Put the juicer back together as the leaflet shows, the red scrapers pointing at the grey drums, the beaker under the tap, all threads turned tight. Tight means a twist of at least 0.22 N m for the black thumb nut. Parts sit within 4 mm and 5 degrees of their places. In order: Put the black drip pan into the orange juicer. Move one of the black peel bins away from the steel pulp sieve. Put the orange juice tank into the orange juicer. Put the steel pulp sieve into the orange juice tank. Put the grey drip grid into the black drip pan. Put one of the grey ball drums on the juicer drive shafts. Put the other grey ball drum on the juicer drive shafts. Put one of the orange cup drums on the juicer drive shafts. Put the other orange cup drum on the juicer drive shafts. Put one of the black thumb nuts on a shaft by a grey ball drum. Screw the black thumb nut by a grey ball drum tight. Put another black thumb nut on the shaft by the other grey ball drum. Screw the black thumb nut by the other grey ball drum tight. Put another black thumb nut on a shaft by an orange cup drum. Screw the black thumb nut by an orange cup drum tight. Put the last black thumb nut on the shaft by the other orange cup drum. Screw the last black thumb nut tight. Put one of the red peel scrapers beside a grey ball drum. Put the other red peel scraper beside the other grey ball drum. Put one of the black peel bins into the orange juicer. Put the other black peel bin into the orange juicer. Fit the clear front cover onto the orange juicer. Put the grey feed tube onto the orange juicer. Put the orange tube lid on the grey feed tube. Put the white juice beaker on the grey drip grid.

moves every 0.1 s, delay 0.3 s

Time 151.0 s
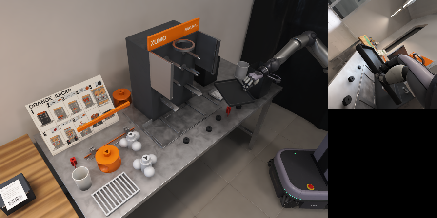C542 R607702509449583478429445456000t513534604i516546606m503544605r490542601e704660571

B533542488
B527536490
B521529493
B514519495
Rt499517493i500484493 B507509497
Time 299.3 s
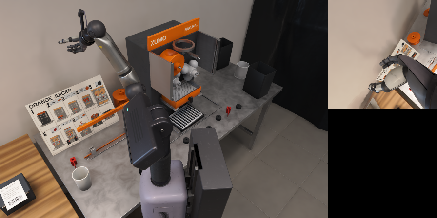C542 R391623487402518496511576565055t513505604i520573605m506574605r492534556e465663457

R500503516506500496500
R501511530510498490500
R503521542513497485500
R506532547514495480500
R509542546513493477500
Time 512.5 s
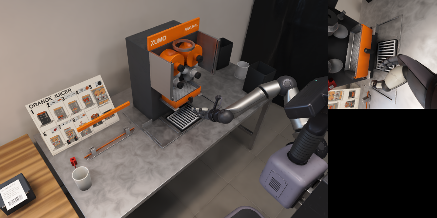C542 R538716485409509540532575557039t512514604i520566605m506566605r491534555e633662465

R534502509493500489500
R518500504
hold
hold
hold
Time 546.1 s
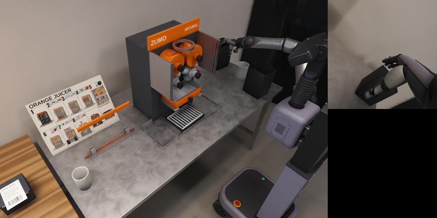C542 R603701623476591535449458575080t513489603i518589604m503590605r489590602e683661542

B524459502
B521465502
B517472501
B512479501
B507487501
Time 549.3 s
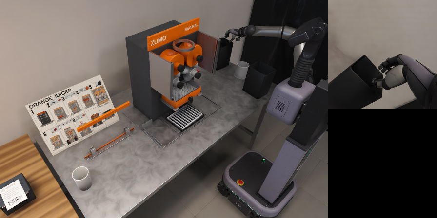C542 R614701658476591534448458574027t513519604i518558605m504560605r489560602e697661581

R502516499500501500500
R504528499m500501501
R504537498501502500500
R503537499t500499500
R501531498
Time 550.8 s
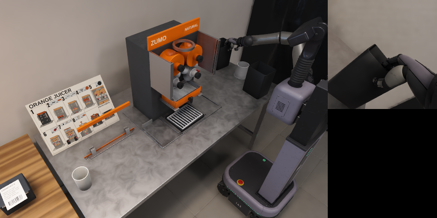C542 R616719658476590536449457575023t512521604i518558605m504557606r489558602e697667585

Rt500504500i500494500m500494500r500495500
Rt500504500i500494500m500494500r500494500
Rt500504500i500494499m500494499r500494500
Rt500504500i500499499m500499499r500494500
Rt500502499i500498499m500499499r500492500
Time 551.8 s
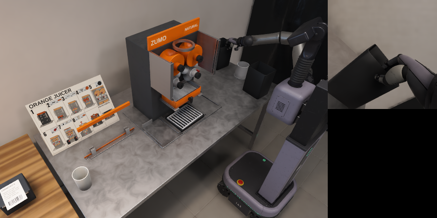C542 R616719658476590536449457575001t513531604i518544605m503544605r489544604e697667585

R499472499t502521491
R500465498e501486491
R500466498e502488492
R500474498e502492495
R500483498e501495497
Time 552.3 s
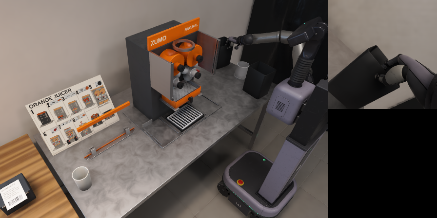C542 R616716659477591535449458575000t513532604i520543605m503542605r490542603e697665583

Re501497498
R500495498501500501500
hold
hold
hold
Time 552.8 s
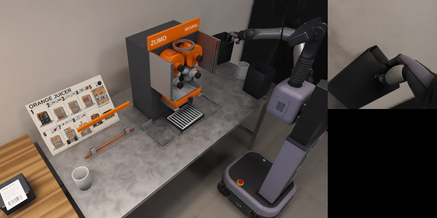C542 R616706658477591535449458575000t513531604i520543605m503542605r490542603e697661581

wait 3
R500497499
hold
hold
R500497498
Rm501496498r501495498 B495501505
B482503516
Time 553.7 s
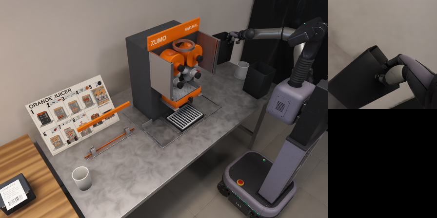C542 R616706658476590535449457575000t513531604i520543605m503542605r490542603e697661581

R501496497 B466504530
Ri497487494 B456505539
B455505539
B464504532
Rt501521490i501489495 B479503519
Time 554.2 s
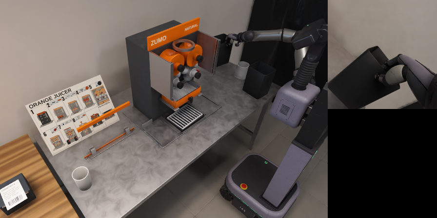C542 R610706647474590534445457572000t513531604i519543605m503542605r490541602e697661576

hold
hold
hold
hold
hold
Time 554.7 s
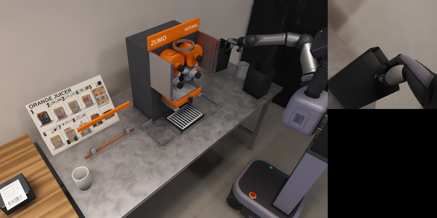C542 R605706630471590532440457567000t513532604i517544605m503542605r490540602e696661565

hold
hold
R498499489501496502500
R495499478503490503500
R490501460504482505500
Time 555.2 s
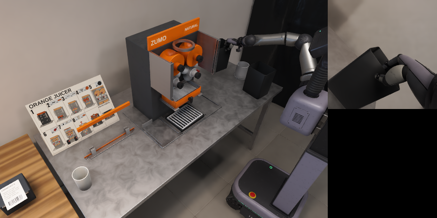C542 R605706631471590532440457567000t513532604i517544605m503542605r490540602e696661565

R486502445505475506500
R484504435505469507500
R484506430505466507500
R486506428504465507500
R488506427504465506500t500520492i499488495m500497499r500497498
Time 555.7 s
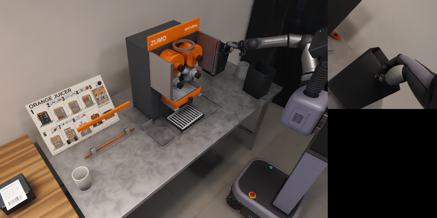C542 R601707618461588529430452552000t513532604i517544605m503542605r490540602e701662566

R491504427504464506500t500521491
R493502428504464505500
R496500429504464503500e493487494
R498499429504464502500e487481491
R501498429503464501500e484478489
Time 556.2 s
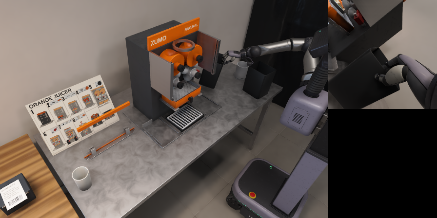C542 R595710589444582510418443511000t513532604i517544605m503542605r489540602e708667568

R503497430503464500500e481480489
R505497431503464498500e478480488
R506498432504464496500
R506500433504466494500
R506502437503468492500
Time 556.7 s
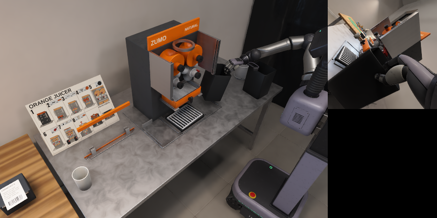C542 R594710560444582486425443468000t513532604i517544605m503542605r489540602e704660564

R505503449502474493500
R504503463502481494500
R502502478501489497500t499521491m501497498
hold
hold
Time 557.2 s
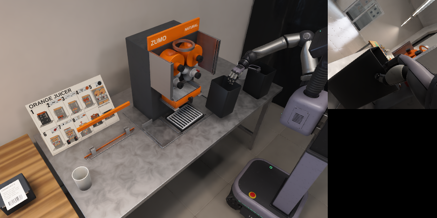C542 R597711535462587469441452435000t513532604i517543605m503542605r489541602e693653559

hold
R500499499499500500500
hold
hold
R496499504
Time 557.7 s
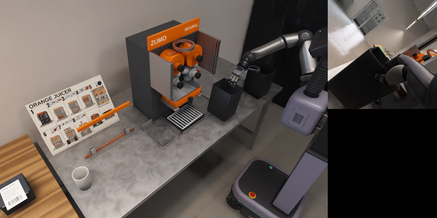C542 R598712531466588467445453431000t512532604i517544605m504542605r489541602e689652557

R491499510
R483500519
R476501526499501501500
R471501532
R469501534499501500500e468515502
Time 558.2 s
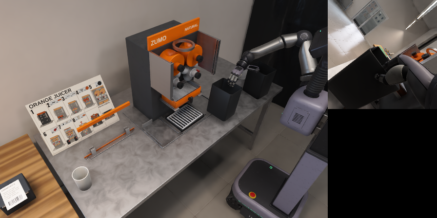C542 R596712533467588467445453431000t512532604i517544605m504542605r489541602e688652558

R468501535e465517501
R468501535
R469502534
R471501533499501501500
R477501526
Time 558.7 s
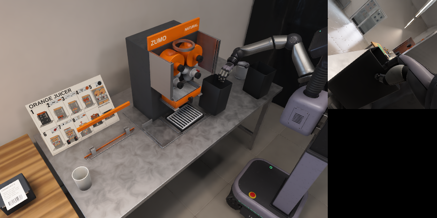C542 R584713547467588466444453432000t512532604i517544605m504542605r489541602e677657559

R483500519
R491499510
hold
hold
R500498499
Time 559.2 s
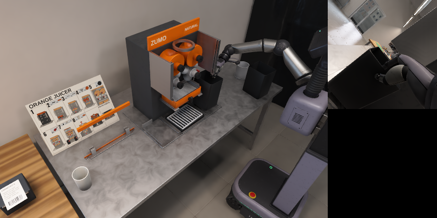C542 R574714558467588465444452433000t512532604i517544605m504542605r489541602e664667560

hold
hold
R499500500
R498501501500500500500
R496503503
R495505504501500500500
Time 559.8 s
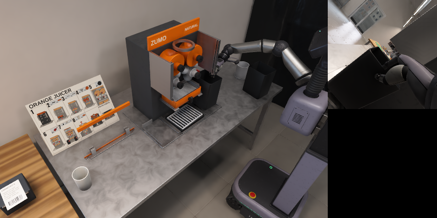C542 R574714559466588466443452433000t512532604i517544605m504542605r489541602e663668560

R496504505
R496503506501500500500
R496500505501500499500t499521490i500489495m500498499
R495499502502500498500
R494498499502500498500
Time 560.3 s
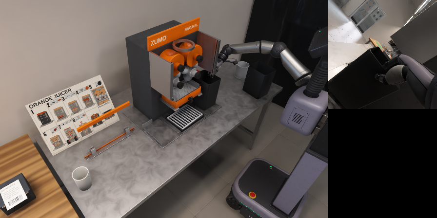C542 R572716561467588466443453432000t512532604i517544605m504542605r489541602e661670560

R494499497503500498500
R494499497502500498500
R494499497502500498500
R496500498
R497500498501500499500
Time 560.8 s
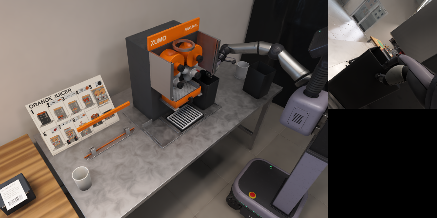C542 R570716562470590469442456431000t512532604i518544605m504543605r489541602e658672558

hold
hold
R500499499
hold
hold
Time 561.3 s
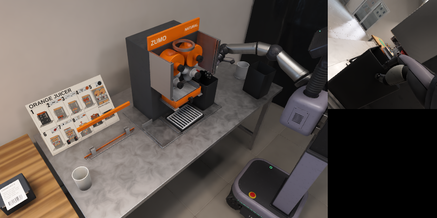C542 R568717561472591470441459430000t512532604i518544605m504543605r489541602e655673557

hold
R500500499t499515494i499492497r501497498
Rt500505498i500497499m500499499r500499499
Rt500499500i500501500m500501500r500501500
Rt500498500i500502500m500502500r500502500
Rt500497500i500503500m500504500r500503500
Rt499496500i500504500m500505500r500504500
Rt500489500i500511500m500513500r500514500
Rt500492500
Rt500496501
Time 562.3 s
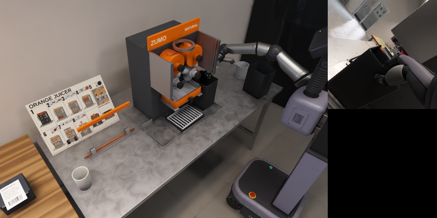C542 R568717562472591470441459430003t513530604i517546605m504545605r489544602e655673557

hold
hold
R501496499
R502491500
R504481502
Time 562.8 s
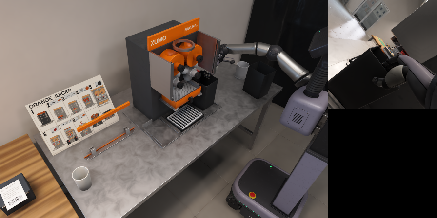C542 R568717562472591470441459430023t512521605i517557605m504558605r489557602e655673557

R506474506
R514474516501501500500
R522481528501504501500t500499500i500501500m500501500r500502500
R526487542503512502500
R525491550505521504500
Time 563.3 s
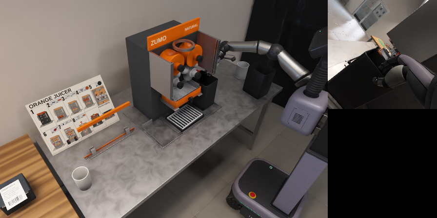C542 R569711563472591470441459430023t512521605i517557605m504558605r489558602e656672557

R522493554507527505500
R520494554508530506500e538478506
R518495553508531505500e534480503
R517495552508531505500
R518494551509531505500
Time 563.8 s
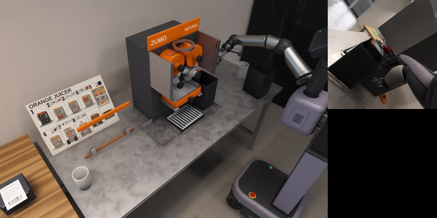C542 R578707581462591483428460443025t512521605i517558605m504559605r489559602e667666561

R519494551509531505500
R520493550509531504500
R521493549509531503500
R521491547508531502500
R520491544508529502500
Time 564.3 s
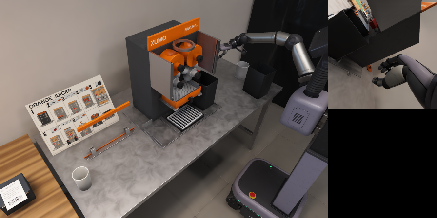C542 R586705604455588512413459474025t512521605i517558605m504559605r489559602e680660562

R517492535507524501500
R512494525505517500500
R507496514503510500500
hold
R501498501501502500500
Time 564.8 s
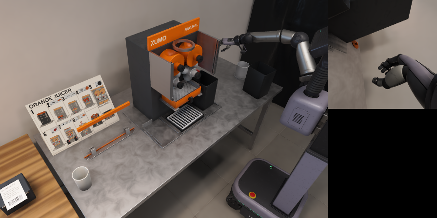C542 R594702623462584538410457505025t512521605i517558605m504559605r489559602e686656561

hold
hold
hold
hold
hold
R499500499
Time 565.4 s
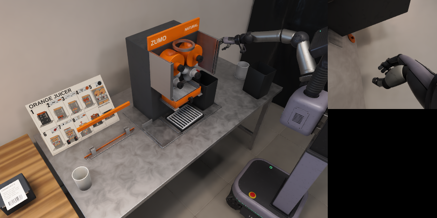C542 R595701626465584542410457510025t512521605i517558605m504559605r489559602e686655560

hold
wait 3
B500503496
B499513485
B498527469
B497540454
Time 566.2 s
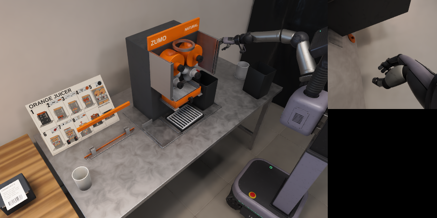C542 R595702626465584542410457510025t512521605i517558605m504559605r489559602e686655560

B497550443
B497557434
B497561430
B497560430
B497556435
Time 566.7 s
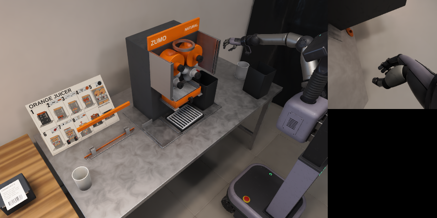C542 R608701623472584547413457524025t512521605i517558605m504559605r489559602e687655546

B497549444
B497538456
B498525470
B499511486
B497507490
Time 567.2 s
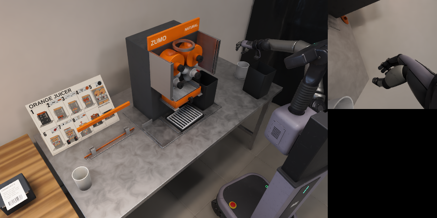C542 R627701614483584552421457543025t512521605i517558605m504559605r489559602e686655521

B491514480
B484527464
B479538450
B475547439
B473552432
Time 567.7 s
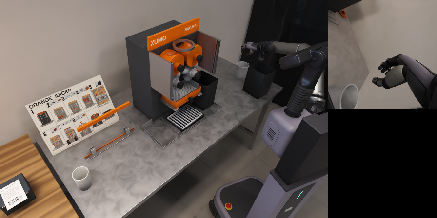C542 R635703610487584553425457550025t512521605i517558605m504559605r489559602e685655511

B472553430
B473551432
B475546438
B479539448
B484529462
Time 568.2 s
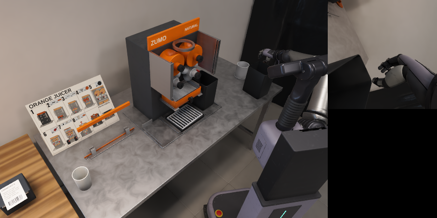C542 R657701584500584555438457566025t512521605i517558605m504559605r489559602e683655479

B491517477
hold
hold
hold
hold
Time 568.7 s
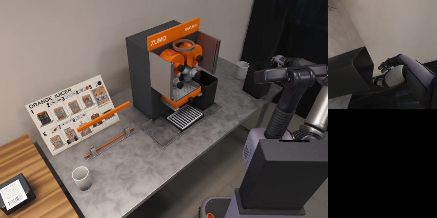C542 R667701566509584554449457574025t512521605i517558605m504559605r489559602e677655456

hold
hold
hold
R499506500
R498514501500499500500
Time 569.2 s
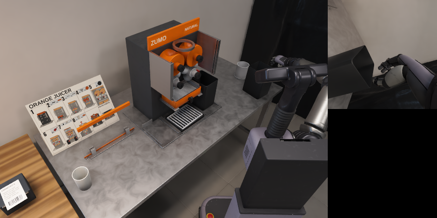C542 R668702567509584554449457574025t512521605i517558605m504559605r489559602e677655456

R497528502499498500500
R496538502
R497539501
R498532500500499500500
R499522499
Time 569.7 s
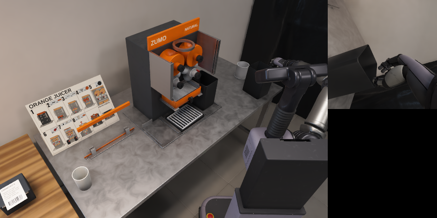C542 R667707568508584554448458574025t512521605i517558605m504559605r489559602e679658457

R499514499
hold
hold
hold
Rt500506500i500496500m500496500r500496500
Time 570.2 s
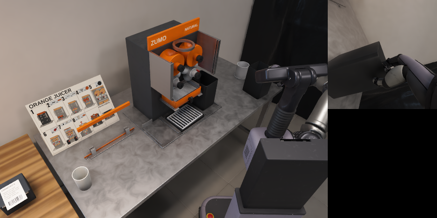C542 R667719568507584554447458574025t512521605i517558605m504559605r489559602e685666459

Rt500507500i500495500m500495500r500495500
Rt500507500i500495500m500495500r500495500
Rt500506500i500494500m500495500r500495500
Rt500506500i500495500m500495500r500495500
Rt500501500i500494500m500495500r500495500
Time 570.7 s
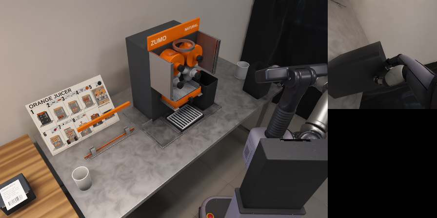C542 R667719568507584554447458573016t512526605i517554605m504555605r489556602e685667459

Rt500500499i500494500m500495500r500495500
Ri500494500m500495500r501495500
Ri500494500m500494500r501500500
Rt501505499i500497499m500499499r500498499
Rt502514496i500493497m500498498r500497499
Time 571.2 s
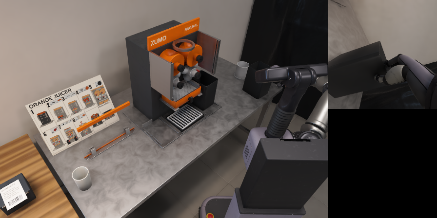C542 R667719568507584554447458573005t512529605i517546606m504547606r489549603e685667459

Rt503523491i499489494m500497497r500497499
Rt504526489i499490494m500496497r501497499
R499493500t504524490i499493496r501495498
R499485500t504522491m500495498
R499473499t504520491i499491496m501494497
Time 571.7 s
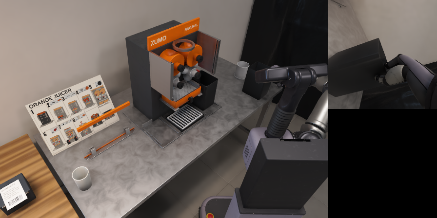C542 R667719568507584553447458574000t511530604i517540605m503544604r489548603e685666459

R499465498t503520491i500489495
R499466498
R499472499
R499483499i497491496
R499490499501500501500
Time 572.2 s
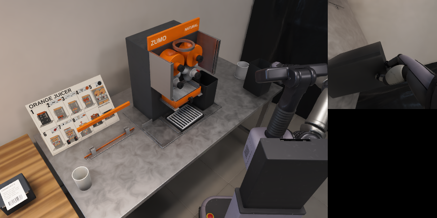C542 R667712568507584553447458574000t513532604i519542605m504545604r490548602e682662458

hold
hold
hold
hold
hold
